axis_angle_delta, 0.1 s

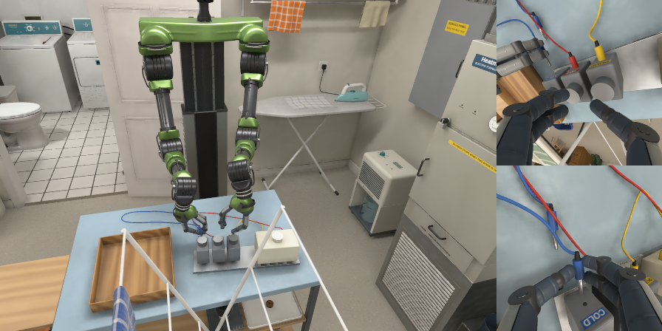R 600 -123 920, 8 47 -88, 12 87 48, 7, tips 0 -13 145, 12 11 146, -12 12 146. L 700 -23 1015, 4 -44 -90, 56 75 -35, 26, tips 0 23 146, 12 -21 147, -12 -21 146. Base. Camera 1575 -203 1889, -80 23 -55, 25 97 4

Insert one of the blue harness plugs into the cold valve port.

right position: 0.8 0.2 -0.2; rotation: -0.01 -0.66 0.75 0.7; gripper: 0.0; thumb: 0.0 1.7 -0.8; index: 0.0 -1.6 -0.7; middle: 0.0 -1.5 -0.7
left position: -0.1 0.1 -0.2; thumb: 0.0 0.0 0.0; index: 0.0 0.0 0.0; middle: 0.0 0.0 0.0
base: 0.0 0.0 0.0
